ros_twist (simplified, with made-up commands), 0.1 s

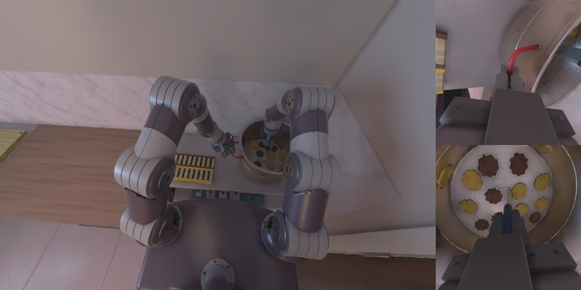R 488 -225 917, -6 -15 -99, -17 -97 15, 18. L 422 -30 947, 11 -49 -87, 16 -85 50, 9. Base. Camera 14 5 1612, 55 5 -84, 9 -100 0

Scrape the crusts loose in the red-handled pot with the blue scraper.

right_twist: {linear: {x: -0.033, y: 0.096, z: 0.021}, angular: {x: 0.01, y: -0.01, z: 0.90}}
right_gripper: {position: 0.000}
left_twist: {linear: {x: 0.000, y: 0.000, z: 0.000}, angular: {x: 0.00, y: 0.00, z: 0.00}}
left_gripper: {position: 0.000}
cmd_vel: {linear: {x: 0.000, y: 0.000}, angular: {z: 0.00}}
